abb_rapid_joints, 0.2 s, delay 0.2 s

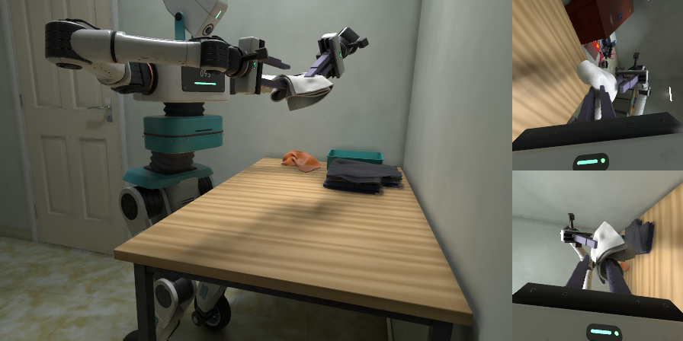R joints 105 56 -104 103 1 40 3, 478 -30 1169, 8 99 -11, -1 -11 -99, 40. L joints 85 39 -56 79 126 -83 42, 510 67 1165, -6 -85 -53, -4 -53 85, 11. Torso joints 344. Base. Camera 997 -857 1120, -58 79 -22, 80 59 2
T_ROB_R: MoveAbsJ [104.9,55.7,-103.9,102.7,1.5,39.8,2.8], vmax, fine, tool0;
T_ROB_R: g_MoveTo 40.4;
T_ROB_L: MoveAbsJ [85.1,39.0,-56.0,78.8,125.8,-82.7,41.6], vmax, fine, tool0;
T_ROB_L: g_MoveTo 11.2;
Set_torso [344.2];
Set_base [0.0,0.0,0.0];

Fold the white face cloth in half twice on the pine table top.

T_ROB_R: MoveAbsJ [110.6,57.5,-106.9,108.0,-2.7,37.4,8.8], vmax, fine, tool0;
T_ROB_L: MoveAbsJ [85.0,39.0,-55.9,78.9,125.9,-82.6,41.6], vmax, fine, tool0;
T_ROB_L: g_MoveTo 7.0;
